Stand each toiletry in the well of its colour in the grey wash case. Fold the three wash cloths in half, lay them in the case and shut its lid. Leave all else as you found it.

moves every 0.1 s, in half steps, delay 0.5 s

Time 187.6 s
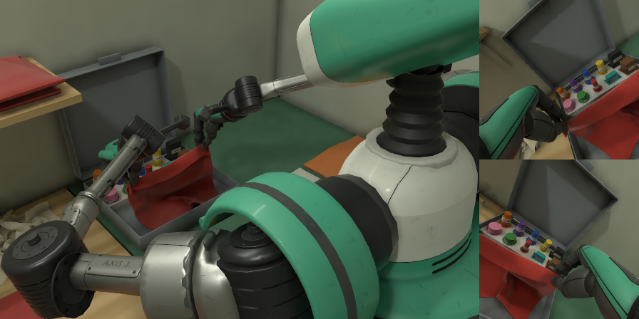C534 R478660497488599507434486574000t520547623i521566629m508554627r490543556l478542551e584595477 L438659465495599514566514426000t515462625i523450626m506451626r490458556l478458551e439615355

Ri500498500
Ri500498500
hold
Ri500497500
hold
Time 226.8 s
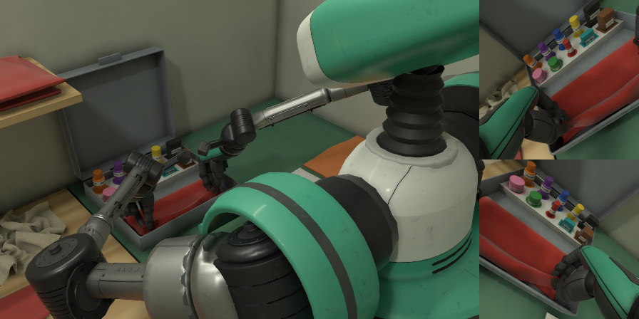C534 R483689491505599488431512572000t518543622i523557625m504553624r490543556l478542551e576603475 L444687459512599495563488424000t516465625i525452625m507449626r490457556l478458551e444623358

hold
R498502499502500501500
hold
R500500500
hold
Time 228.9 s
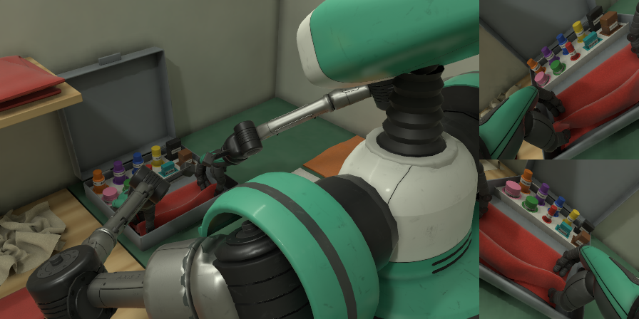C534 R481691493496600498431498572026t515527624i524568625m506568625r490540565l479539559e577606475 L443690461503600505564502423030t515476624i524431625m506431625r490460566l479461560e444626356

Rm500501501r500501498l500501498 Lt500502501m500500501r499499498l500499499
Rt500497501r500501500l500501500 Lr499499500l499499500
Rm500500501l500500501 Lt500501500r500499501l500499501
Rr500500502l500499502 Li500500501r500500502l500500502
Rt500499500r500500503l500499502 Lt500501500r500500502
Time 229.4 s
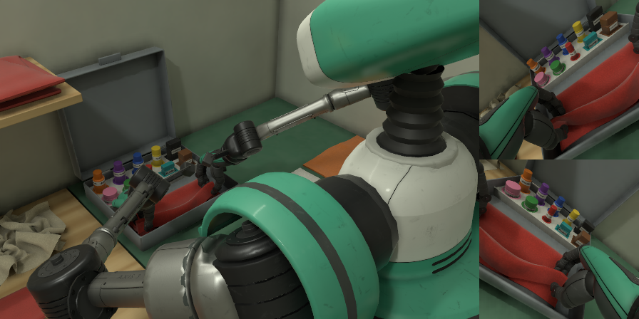C534 R480691494496600498431498572014t516534622i523564624m506564624r490540561l479540555e577606475 L442691461503600505564502423018t515468623i523435625m506435624r491460561l480461555e444626356

Rl500500502 Lr500500502l500501502
Rr500500502l501500502 Lr500500502
hold
Rt500499500m500501500r500500501 L499498502
R497500501t500495501i500504501m500504501r500500501l500500501 Lt500504501i500497500m500496500r500500501l500500501
R496500503t500489501i500510501m500511501r500500502l500500502 L498500504t500510501i500491500m500490500
R496500503t500486500i500514500m500514500 L496500505t500514500i500487500m500486500r500500502l500500502
R496498505t500489500m500512500 L496500505
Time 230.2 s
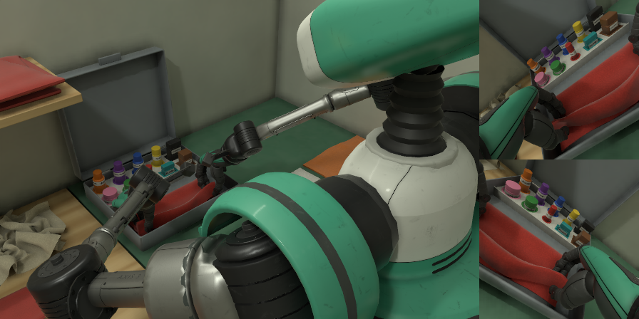C534 R480691494496600498431498572019t515530624i524564625m506564625r490541563l479540557e577606475 L442691461503600505564502423020t515471624i523435626m506435625r490460564l479461558e444626356

R496498505m500509500r500499501 L496498505i500494500
R496500505 L496500505
R496500505m500501500 L496500505
R496500505m500499500 L497500505
R496500505m500498500 L497498505
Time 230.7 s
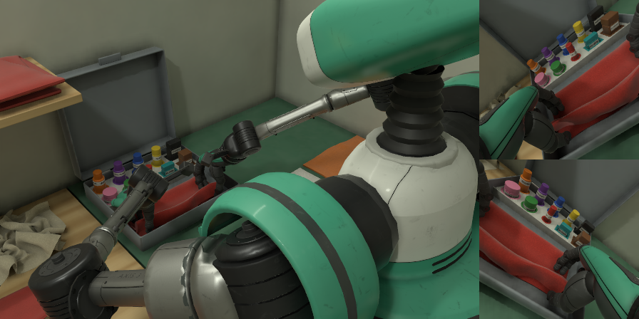C534 R480691494496600498431498572042t515518624i524576626m506575625r490541565l479539559e576606475 L442691462503600505564502423042t515482625i524424626m506424625r490460566l478461559e445626357

L496500503
R499500502 L497500501
hold
hold
hold
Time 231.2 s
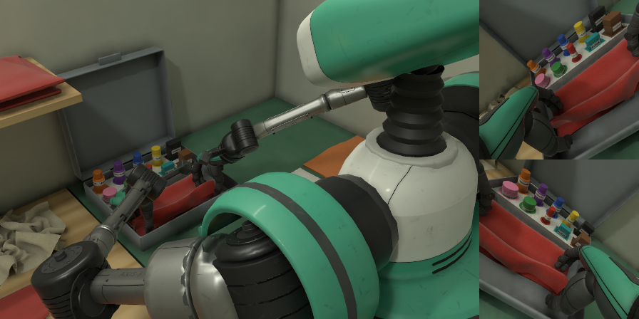C534 R479691495496600498431498572050t515514624i524579625m506580625r490540566l479540559e575607474 L441691463503600505564502423049t515485624i524421626m506421625r490460566l478461560e445626358

hold
R500496500t500505500i500495500m500495500 L500498500t500495500i500505500m500505500
R500494500 L499494502t501491499i500504499m500504499r500500499l501500499
R499490502t500505500i500495500m500495500 L496490503504500502500t500498500i500502500m500501500r499500500l501500500
R499486502t500504500i500495500m500495500 L496490503505500504500t500497500i500503500m500502500r499500500e495492496
R496484503503500504500t500504500 L497494501507500508500t500488498i499508499m500507499r500500498l500500498
R496488505506500507500i500499500 L498496504511500510500t500499500i500501500m500501500r501500500l500499500
R496494505509500509500t501511498i499495499m500494498r500501498l500500498 L498502504511502510500t500503501m500499501l500500501
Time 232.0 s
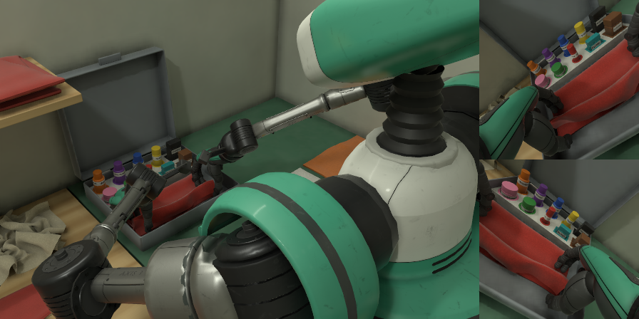C534 R478691496496600498431498572045t515516624i524577625m506577625r490540566l479540559e575607474 L440690464503600505564502423045t515483624i524423626m506423625r490460566l478461560e445626358

R497498507511500510500t500502500i500499500m500499500r499500500l500499500 L496500503511500510500m500497501r500500501l500500501
R497502507509500509500t500499500m500501500 L496500503513500510500
R496506505507500508500r500500501l500500501 L498502504512500508500
R497512501i500501500 L499508502508500506500t500501500
R500514500 L499512502
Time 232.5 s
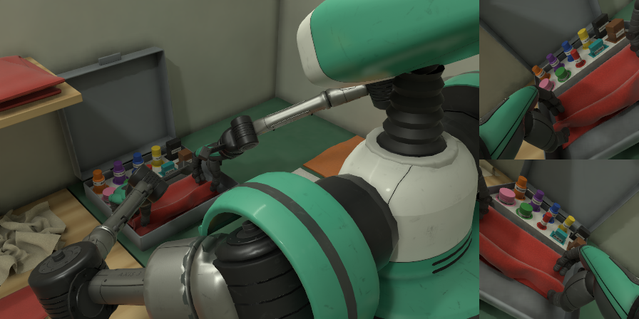C534 R477688497492600501431494572033t515522624i524571625m506570625r490540566l479540559e576606475 L439689465497599512563511423032t515475623i523428625m506428625r490460565l479461559e444626357

R500510500502500501500 L500512500
R500508500 L500508500
hold
hold
hold
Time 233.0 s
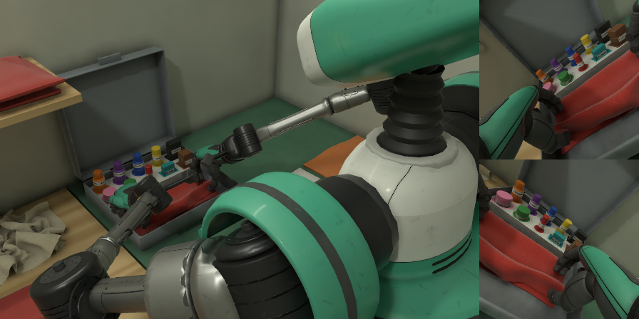C534 R476690498487599507431486571031t515524624i524570625m506570625r490540566l479539559e577608474 L438690466490597520562522425039t515480625i523426625m506426625r490460566l478461560e445628355

hold
hold
Rt499499500
R499502502t499498501 Lt500501500
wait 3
R501502498 L501504498
R502504496501500503500 L502504496
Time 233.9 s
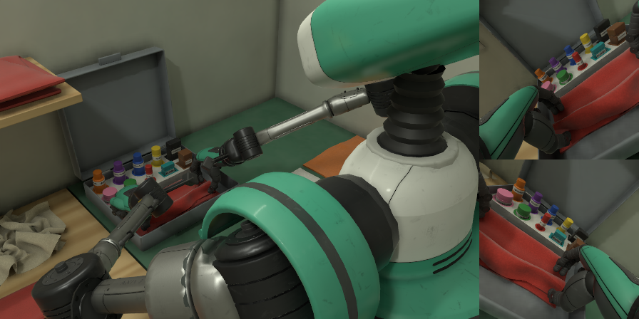C534 R476691498486599508431485571031t515524624i524570625m506570625r490540566l479539559e577610474 L438691466491597520562522425039t515480624i523426625m506426625r490460566l478461560e446629355

R504504495 L503504495
R507504494t500498500 L505504494
R508504493 L506504492498500499500t500503501
R506504492 L505504494
R503502493497500496500t500496500 L504504495495500496500t500505501
R503504495494500495500t500495500 L503504499492500494500
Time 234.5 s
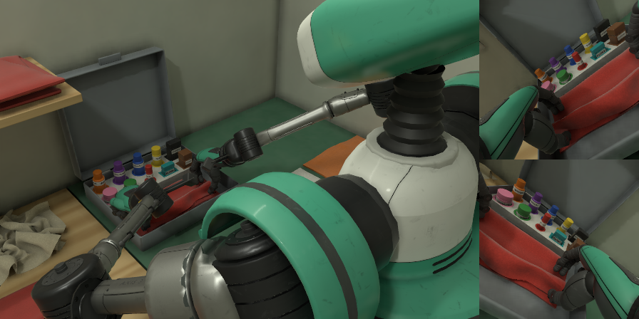C534 R476691498485599508431484571031t515524625i524570625m506570625r490540566l479539559e577610474 L439691466491597520562522425038t515479624i523426625m506426625r490460566l478461560e445629355

R501504498493500492500 L500504500492500494500t500506500
R499504502493500492500 L500506500492500494500
R497504501494500493500t500496501 L498506499494500495500
R500502500495500496500 L498504499495500496500
R500502500t500501500i500499500m500499500 Lt500505501
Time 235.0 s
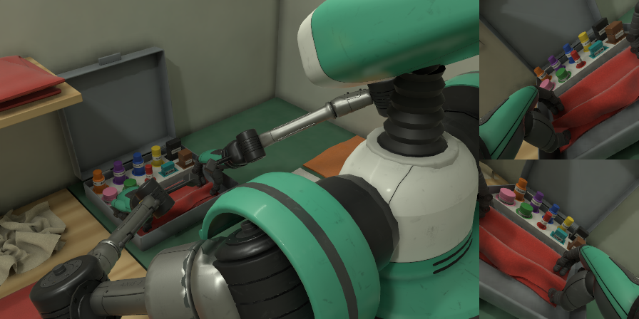C534 R478691496486599507431486571031t515524624i524570625m506570625r490540566l479539559e578610474 L440691464492598518563519424037t515478624i523426625m506426625r490460566l478461560e445629354

Rt501506499i500497500m500497499r500500497l500500498
Rt501507499l501500497
Rt500505500r500500497
Rt500501500m500499500r500500497l501501498
Rm500499501l500501498
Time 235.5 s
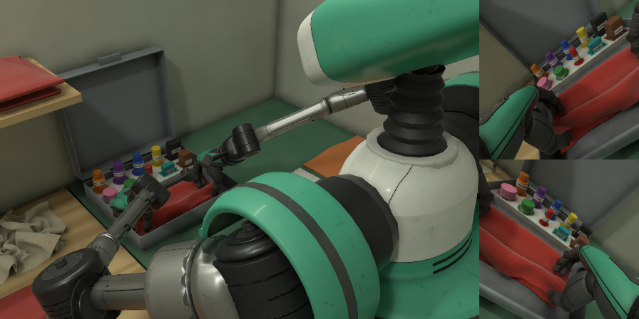C534 R478692496492600501431493572032t515523624i524570625m506570625r490540566l479539559e576608474 L440692464497599513563512423039t515480624i523426625m506426625r490460566l478461560e445628356

Lm500499500
Rt500497501i500501501m500501501r500501500 L500504500t500511500i500494500m500492500
R499502502t499489501i500509501m500509501r500500502l500500502 L499504502t500518499i500488500m500484500
R496502505t499482501i500516500m500516500r500500504l500500503 L496504503498500499500t500523499i500486500m500480500
R496502505t499482500i500516499m500517500r500500504 L496504505t500521498
R496502505498500499500t500483500i500512499m500514499l500500502 L496506505498500499500t500515498m500497500
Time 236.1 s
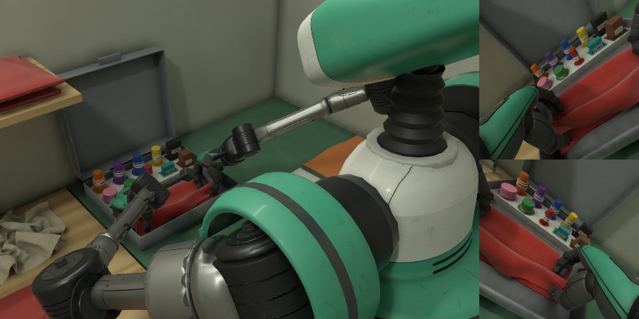C534 R478692496492600501431493572024t516528623i524568625m506567625r490540561l479540555e576608474 L440691464497599513563512423040t515481625i523426625m506426625r490460566l478461560e445628356

R496504505t500486500i500505500m500509500 L496506505498500499500m500503500
R495502506t500489500i500501500m500502500l500499501 L496504505498500499500t500492501i500504500
R496502505m500499500 L496504505498500499500t500477502i500509500m500507500r500500497l501500497
R497504505m500497500 L494502504498500499500t501467501i499513500m500510499
R495504506498500499500t500505500i500498500m500499500 L493504506498500499500t501473499m500510499r500500497e498492508
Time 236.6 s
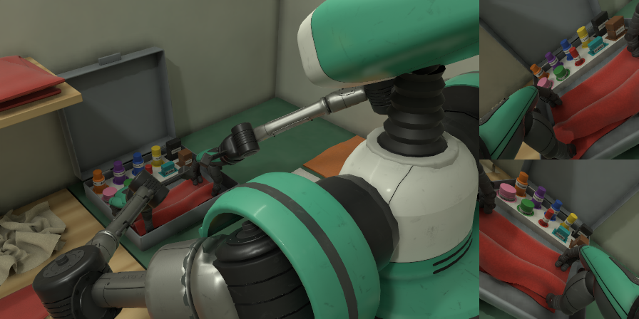C534 R477692497492600501431493572054t515514624i524584625m506583625r490540565l479540558e575608474 L439691465497599512563511423078t515502624i524411625m506406625r490460566l478461560e445628357

Rt500513500i500496500m500497500r500500498l501500498 L495504506t501486498i500508499m500508499r500500497l501500497
R496502505t501519499i500493500m500495499r500500497 L495502506499500497500t500495499i500508499m500508500
R497502505t501517499i500494500m500494499l501500497 Lt499500500r500500497
Rt500509499i500495500m500495500r500500497 L499500502500500500500t499502500i500504500r500500497l500500498
Ri500495500m500496501r499500497l500500498 Li500503500m500502500r500499498l500499499
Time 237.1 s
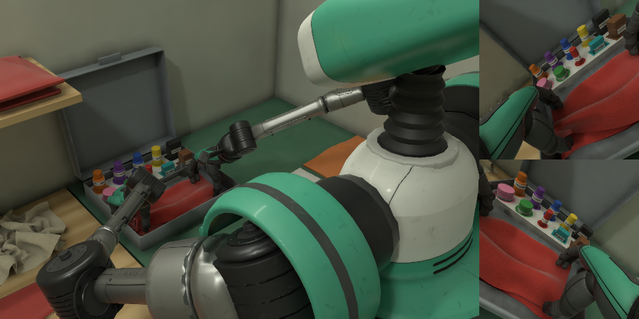C534 R476692498492600500431494572068t515503624i524586625m506586625r490541566l478539559e574608474 L438692466499600510563508423048t516482625i523421625m506417625r490460563l479461557e446627359

Rl500500498 L500502500t499502501r499498500
Rt499499501m500498500r500501498l500501498 Lt499503501m500501501l500499501
Rm500498500r500501499l500501499 Lr500500502l500500502
Rr500501501l500500501 Lr500500503l500501502
Ri500499500r500500502 Lr500500502l500500502
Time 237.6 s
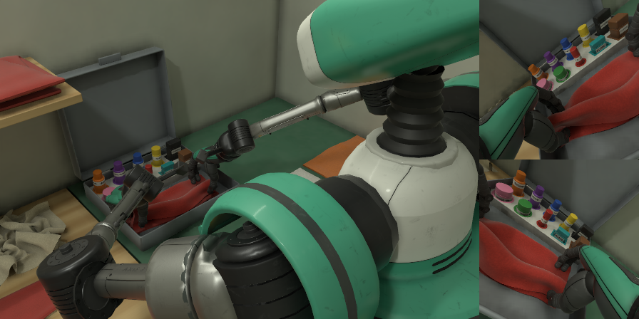C534 R475692499493600500431495572042t516521623i524578625m506580624r491540562l479539556e573608474 L437692467500600509563507423032t516475623i523430625m506426624r490460559l479461554e446626360

Rt500498500 Lt500503500i501499500m500499500r500500502l500500502
R500500500t499494500i500504500m500503500r500500502l500500502 L500500500t500508501i501492501m500494500r500500502
Rt499490500i500507500m500506500r500500502l501499504 L501500498t500513501i501486501m500490500r500500502l501501503
R501500498t499490500i500508500m500506500 L501500498t500513500i500486500m500489500r500500502
Rt500491500i500505500m500505500r500500502l500500502 L502500496t500511499i500489499m500492500r500500502
R503500499r500500502l500500501 L504500497t500508499i500495499l500500501
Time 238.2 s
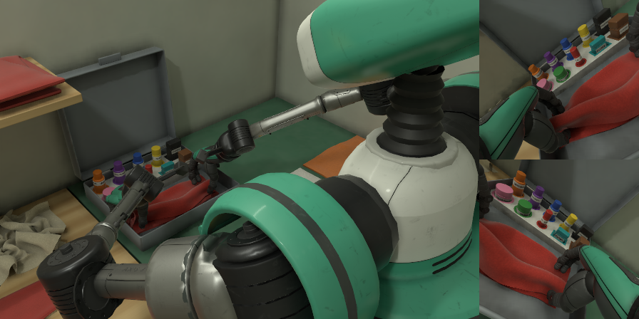C534 R475692499493600500431495572039t516521624i524575625m506577625r490541561l478540555e573608474 L437692467500600509563508423033t515477624i523431625m506427625r490459562l478460556e446626360

R503500499t500495500m500501500 L504500497i500499500m500499500r500501501
Rr500499501 L504500497
R502500496r500499501 L504500497m500501500
L504498497
R504500497t500500501 L502498496t500500501
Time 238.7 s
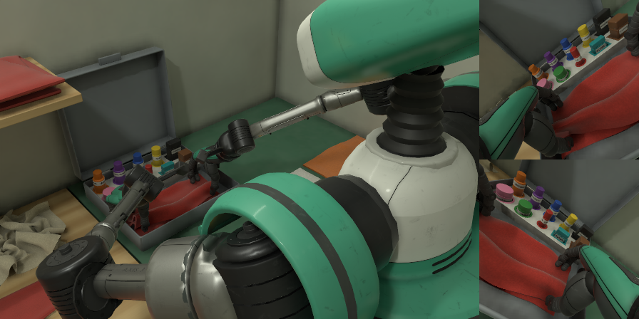C534 R476692499493600500431495572056t515512624i524583625m507583625r490541564l479539559e573608474 L437692467500600509563507423060t515490624i524415625m506415625r490459565l479461559e446626360

L502500496t500499501
Lt500498500
Rt500504500i500498500m500498500 Lt500498500i500501500
Rt501510499i500495500m500496500r500501498l500501498 Lt500494500i500504500m500503500r500500499l500500499
Rt501516498i499492499m500493499r500500497l501500497 Lt500489500i499506500m500506499r500500497l501500497
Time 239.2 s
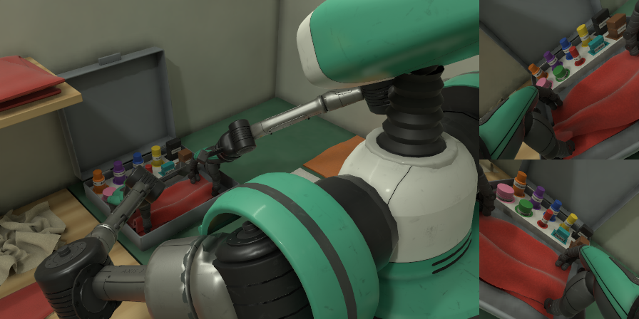C534 R476692498493600500431495572060t515508624i524583625m507584625r490540566l479539560e573608474 L438691466500600509563507423065t515495624i524414625m506414625r490460566l479461560e445626359

R500500500t501516498i499492499m500492499l501500497 Lt500491500
Rt500509499i500494500m500493500r500500497l501501497 Li500504500m500504500r500500497l501500497
Rt500502500i500496500r500500497l501500497 Li500504500m500503501r500500497l500500498
Rm500497500r500500497l500500498 Lr500499498l500499498
Rt499498501i500498500m500498500r500501498l500501498 Lm500502500l500499499
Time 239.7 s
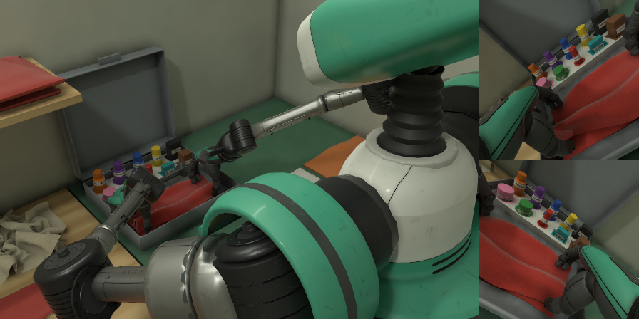C534 R476692498493600500431495572055t515512625i524581625m507582625r490540566l479539559e574608474 L438691466500600509563507423062t515492624i524415625m506415625r490460566l479461560e445626359

Rl499501499 Li500502500m500502500r500499501l500500501
Rt499498501r499501500l500500501
Rr499500502 Lr500500502l500500502
Ri500499500m500499500l500500502 Lm500501500
Rr500500503l500500502 L500498500i500501500r500500502l500500501
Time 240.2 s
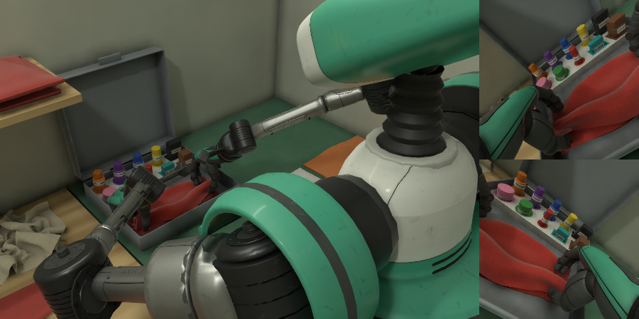C534 R476692498493600500431495572032t516525623i523572625m507573625r491540560l479539554e574608474 L438691466500600509563507423047t515484624i523423625m506422625r490460561l479460555e445626359

R500498500l500500502 L500496500
R500492500r500500502l501499502 L500492500l500501501
R500486500 L500486500m500501500
R500480500 L500480500
R500476500t500498500i501503501m500502501r500500502l500500502 L500478500r500500501
R500476500t500492500i501509501m500507501 L503478499t500504500i500494500m500495500r500500502l501500502
R499480497t500488500i500513500m500511500 L501478498t500508500i500490500m500490500
